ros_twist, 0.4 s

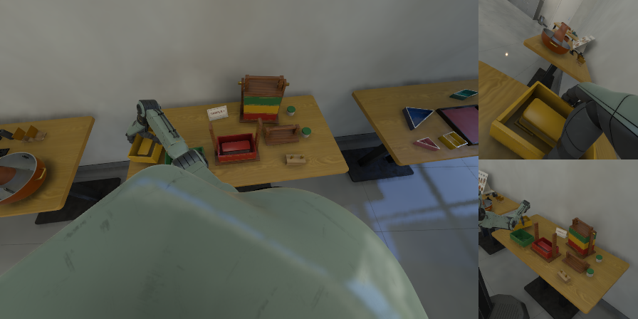R 89 741 826, 0 0 -100, -65 76 0, 115, tips 21 -15 145, 27 130 146, 5 128 149, -17 128 144. Head 43 63. Camera 77 46 1549, 34 31 -89, 68 -73 0

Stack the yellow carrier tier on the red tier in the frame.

twist: {linear: {x: 0.017, y: -0.080, z: 0.145}, angular: {x: 0.00, y: -0.01, z: -0.19}}
gripper: {position: 0.110}
thumb: {thumb_x: -0.003, thumb_y: -0.003, thumb_z: -0.001}
index: {index_x: 0.000, index_y: 0.000, index_z: 0.000}
middle: {middle_x: 0.000, middle_y: 0.000, middle_z: 0.000}
ring: {ring_x: 0.000, ring_y: 0.000, ring_z: 0.000}
head: {pan: 0.00, tilt: 0.00}
